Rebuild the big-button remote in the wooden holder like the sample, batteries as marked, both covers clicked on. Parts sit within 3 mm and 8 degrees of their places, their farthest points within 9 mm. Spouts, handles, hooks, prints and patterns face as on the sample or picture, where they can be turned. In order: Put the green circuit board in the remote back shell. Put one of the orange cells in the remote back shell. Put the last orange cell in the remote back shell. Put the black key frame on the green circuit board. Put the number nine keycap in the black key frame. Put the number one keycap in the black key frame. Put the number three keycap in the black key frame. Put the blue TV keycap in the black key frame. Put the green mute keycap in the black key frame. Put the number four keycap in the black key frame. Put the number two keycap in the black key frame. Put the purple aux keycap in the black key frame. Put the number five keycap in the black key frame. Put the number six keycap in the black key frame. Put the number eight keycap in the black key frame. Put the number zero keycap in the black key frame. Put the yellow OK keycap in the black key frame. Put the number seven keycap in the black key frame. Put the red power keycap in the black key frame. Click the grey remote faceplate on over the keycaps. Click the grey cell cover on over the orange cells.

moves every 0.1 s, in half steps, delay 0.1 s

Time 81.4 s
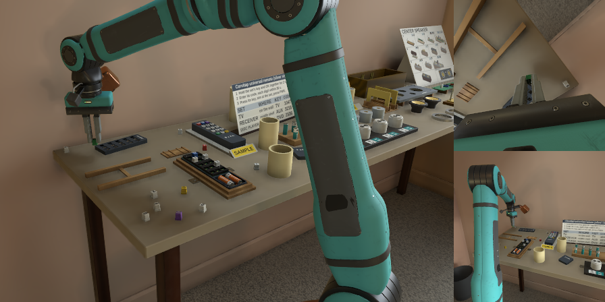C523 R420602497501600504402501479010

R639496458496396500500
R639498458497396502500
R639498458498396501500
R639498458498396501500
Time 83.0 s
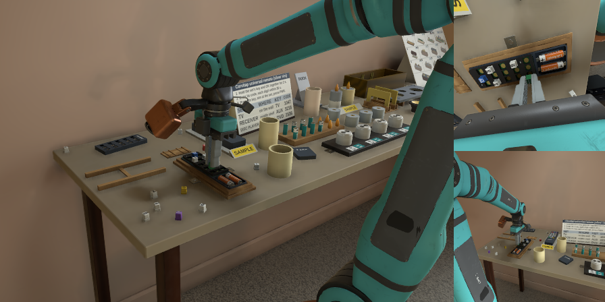C523 R496607474495600497562500422010

hold
R501498497
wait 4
R501502497
R501504497
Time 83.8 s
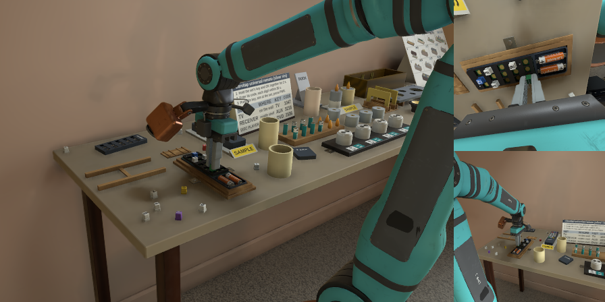C523 R496608474496600497562500422010

R501508497
R502508499
R502508499
R502506499
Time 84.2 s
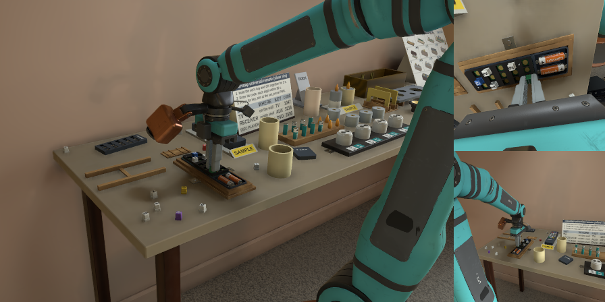C523 R496609474496600497562500422010

R500504500500500500505
hold
hold
R502498499
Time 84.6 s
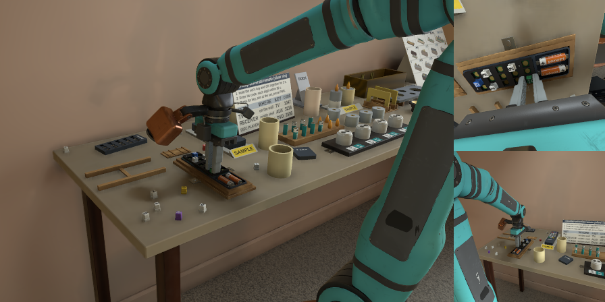C523 R496610474496600497562500422015

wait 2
R502484499
R494470502500498500500
R464456511504486502500
R430454524509472503509
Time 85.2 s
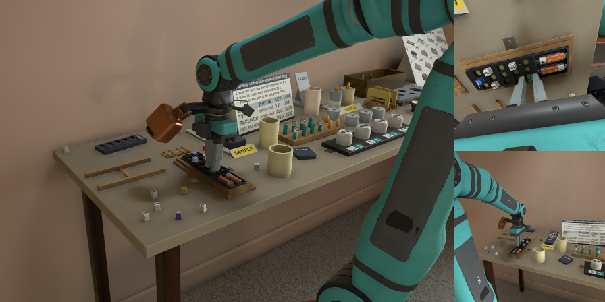C523 R496607474496600497562500422015

R392464536515458505500
R369478544517450504500
R356490546519444504500
R351496546519442504500
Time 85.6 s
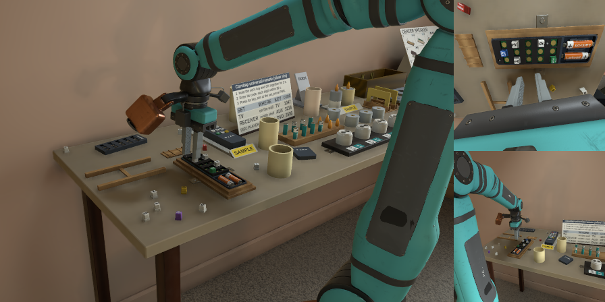C523 R477602481494600504580507441024

R351498549521442503500
R351498549520442501500
R351498549522442500500
R351498549522442500500
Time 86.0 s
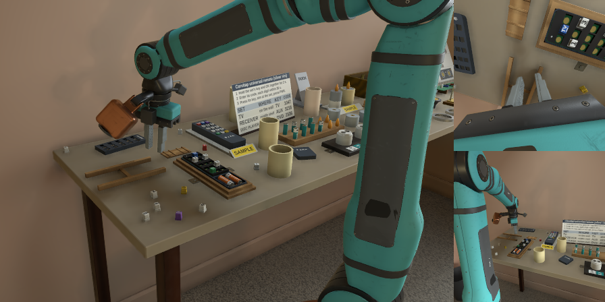C523 R453602489491599512595512471024

R351498549522444498500
R351498549522444498500
R351498549523444495500
R351498549523444495500
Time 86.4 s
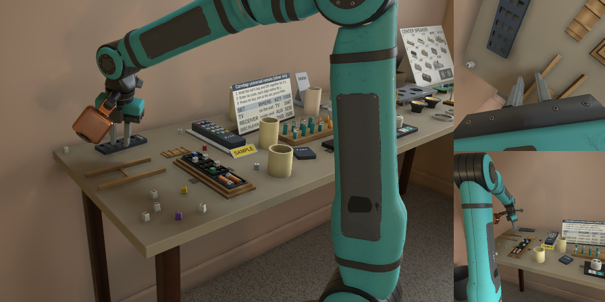C523 R429602496488597520599512503024

R352498551524444494500
R353502550524444494500
R363514546523448492500
R378526540522454493500
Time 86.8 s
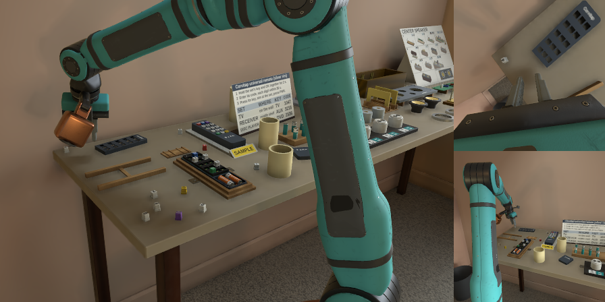C523 R405603505484595528594505534024

R413534528516468495500
R449536516511480498500
R478524507
hold
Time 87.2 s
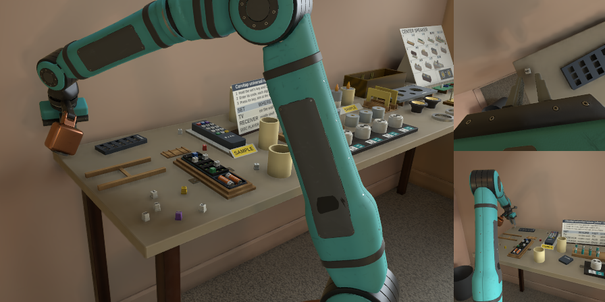C523 R394609508482593533588500548024

R500502500
R502498499500500500500
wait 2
R497500507502498499500
R494506516502496499500
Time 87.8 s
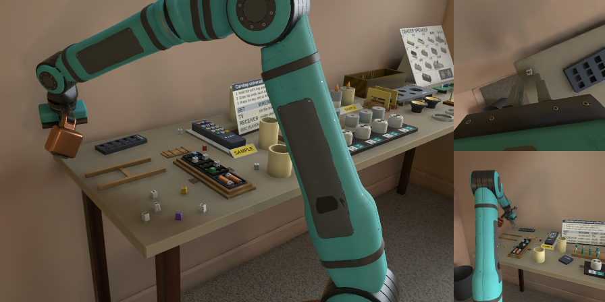C523 R393609508482593533588500548024

R493512519502494499500
R494518516
R498518508
R499518503
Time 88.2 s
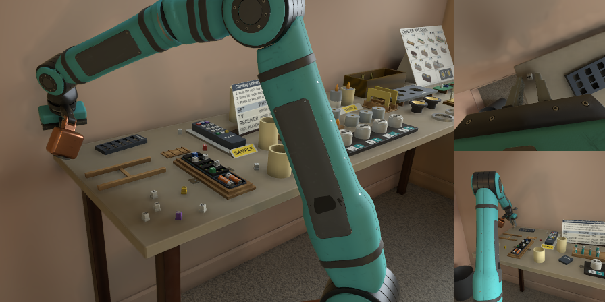C523 R392611511482593533587499550024

hold
R502506499
hold
R502498499500500500484
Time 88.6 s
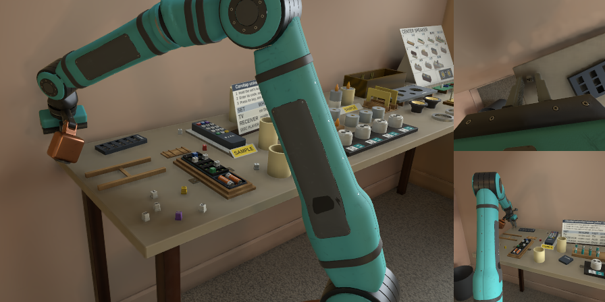C523 R392614511482593533586499550024

hold
hold
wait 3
R503482501
R506466498
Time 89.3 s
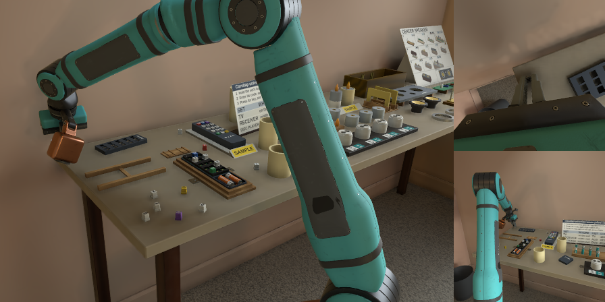C523 R392614511482593533586499550010

R523440492497508499500
R549424483494520499500
R583428470493538500500
R613446458490552499500
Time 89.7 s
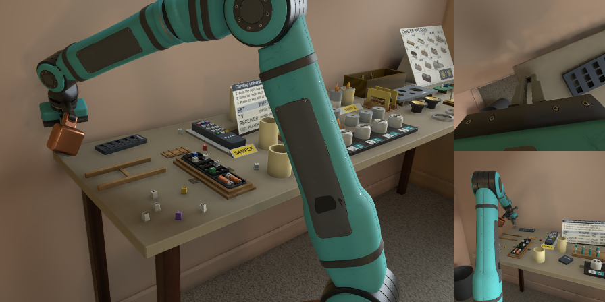C523 R395606510484593532589499545010

R634470449490562499500
R643484445490566499500
R646494446492568498500
R648496445493568497500
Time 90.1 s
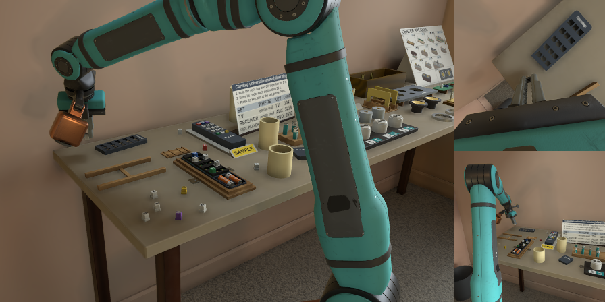C523 R416601503494595531599501514010

R648498445495568496500
R648496445497568495500
R648496445500568496500
R646496446501568494500
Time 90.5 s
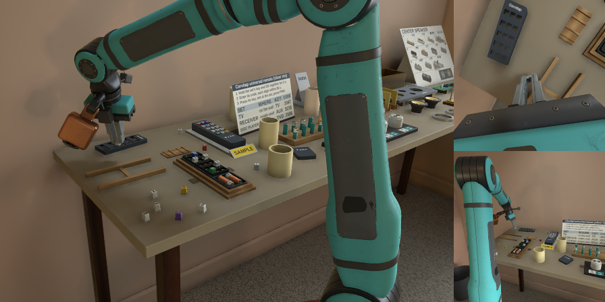C523 R436601495505596528598500482010

R647498448504566495500
R648498449506566494500
R651498457508562495500
R653498468508558495500
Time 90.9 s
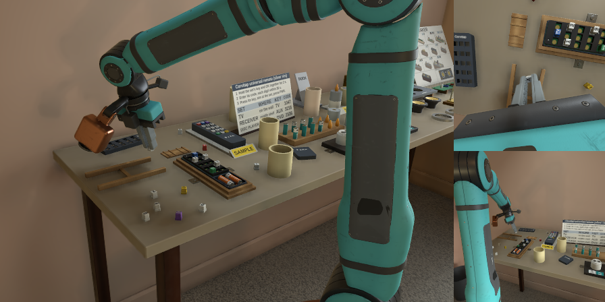C523 R462601486519595525582498443010

R645508485508548495500
R629518497507538496500
R592530502505524497500
R554534503
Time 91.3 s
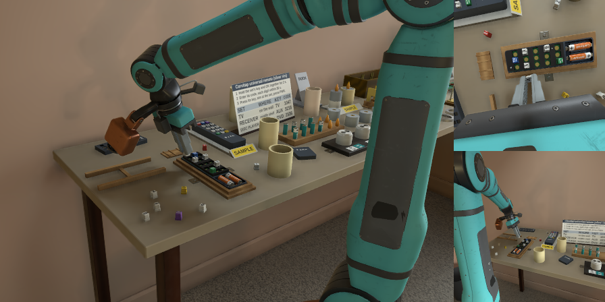C523 R482602483527593523566500425010

R524526501
hold
hold
hold
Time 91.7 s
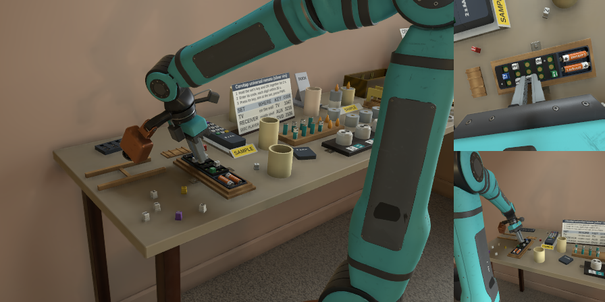C523 R489607484529593523562500422010

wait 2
R501500497500502500500
R501504497
R501506497
R502508499
R502508499
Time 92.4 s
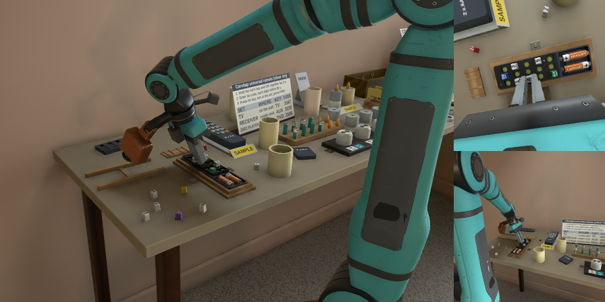C523 R488608484530593523561500421010

R502508499
hold
R502502499500500500505
hold
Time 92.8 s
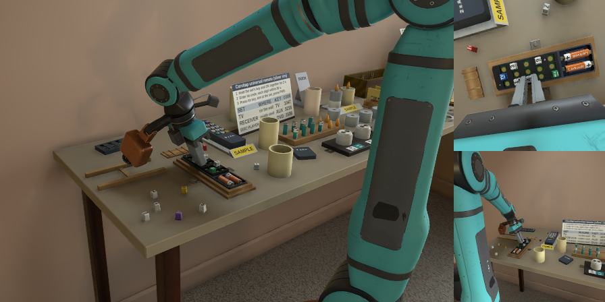C523 R488609484530593523561500421010

hold
hold
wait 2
R502484499
R498474494499498503500
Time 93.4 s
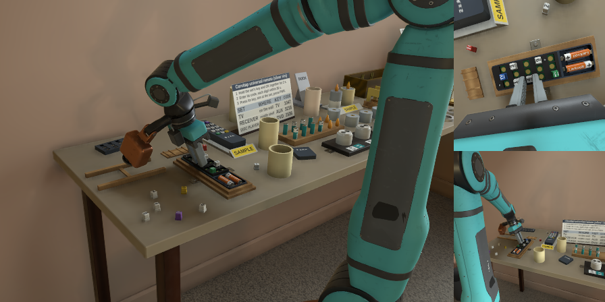C523 R488609484530593523561500421015

R482466471494496506500
R461466444487494513500
R437474414481492519500
R424484397477490524508
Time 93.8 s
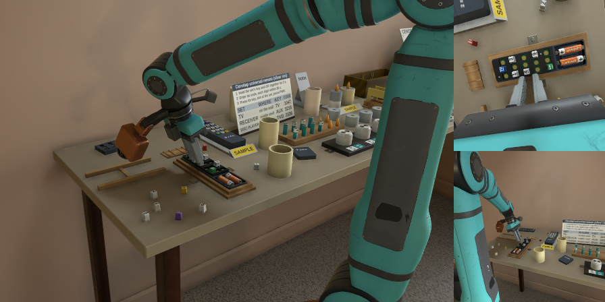C523 R484604477524595519564499423015

R415492386475490528500
R413500384474490529500
R417510390475490528500
R429520401479492526500
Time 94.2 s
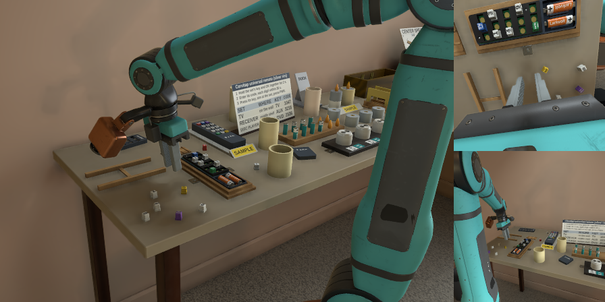C523 R472604462511599509567499426023

R448528427484494520500
R468530454
R486522478
hold
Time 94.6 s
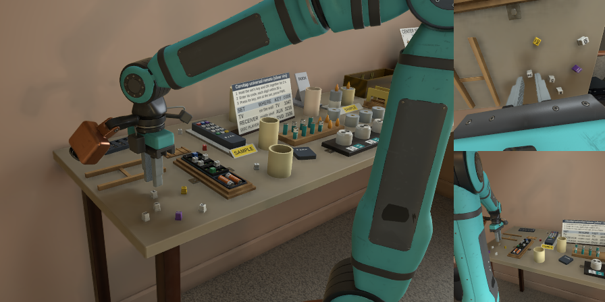C523 R463609450501600501570500429023

R500502496
hold
hold
R506508501498502501500
R508518505498506501500
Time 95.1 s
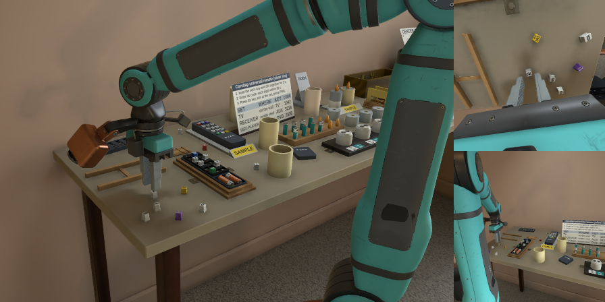C523 R463609450501600500570500429023

R508526505
R506524501
R503516501
hold
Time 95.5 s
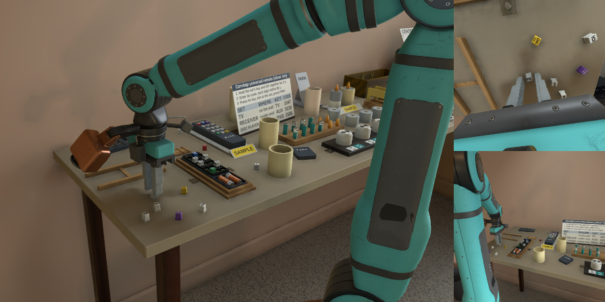C523 R463614451500600499568499427023

hold
R502498499500500500485
hold
R502498499
